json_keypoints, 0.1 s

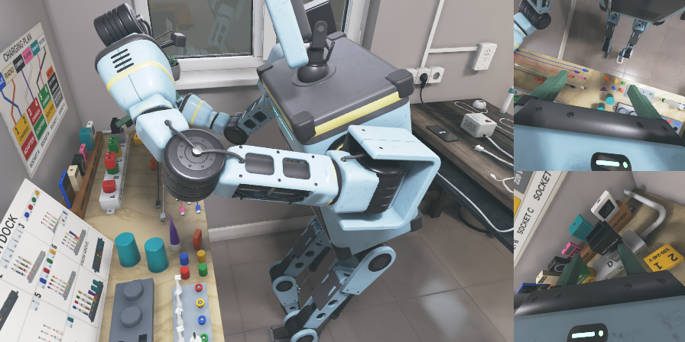R 615 -596 928, 86 -4 -51, -32 -83 -47, 66. L 393 -39 1232, -40 -18 -90, -8 98 -16, 110. Base. Camera 381 716 1580, -19 -79 -58, -98 22 2
{"right": {"points": [511.6, -591.2, 989.2, 628.4, -560.8, 948.4, 601.2, -631.8, 908.1]}, "left": {"points": [441.7, -17.9, 1339.3, 387.9, 24.9, 1221.5, 398.5, -103.1, 1241.9]}, "base": [0.0, 0.0, 0.000]}

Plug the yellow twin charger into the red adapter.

{"right": {"points": [501.8, -583.4, 992.2, 622.8, -567.7, 955.1, 579.6, -612.4, 895.5]}, "left": {"points": [441.5, -18.0, 1339.4, 387.7, 24.7, 1221.5, 398.3, -103.2, 1242.0]}, "base": [0.2, -0.2, 0.000]}
